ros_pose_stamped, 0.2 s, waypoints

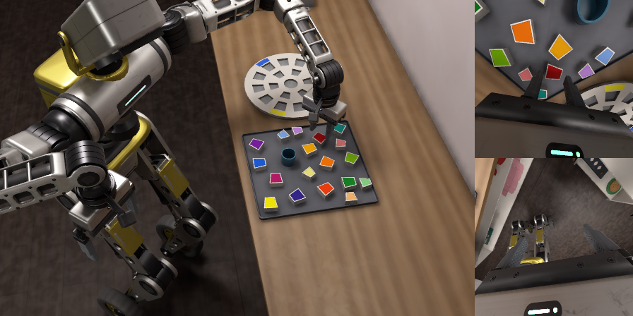R 279 -291 292, 0 0 -100, 0 -100 0, 110. L 440 346 54, 0 0 -100, -99 16 0, 41. Base. Camera 779 -609 1172, -34 52 -78, 85 52 -3
right_pose: {position: {x: 0.2791, y: -0.2913, z: 0.2924}, orientation: {x: 1.000, y: -0.001, z: 0.000, w: 0.000}}
right_gripper: {position: 0.1100}
left_pose: {position: {x: 0.4397, y: 0.3460, z: 0.0536}, orientation: {x: -0.649, y: 0.761, z: -0.001, w: 0.001}}
left_gripper: {position: 0.0410}
base: {forward: 0.0000, left: 0.0000, turn_left: 0.000}

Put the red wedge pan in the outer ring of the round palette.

right_pose: {position: {x: 0.2793, y: -0.2913, z: 0.2924}, orientation: {x: 1.000, y: -0.001, z: 0.000, w: 0.000}}
left_pose: {position: {x: 0.4397, y: 0.3460, z: 0.0345}, orientation: {x: -0.648, y: 0.761, z: -0.001, w: 0.001}}
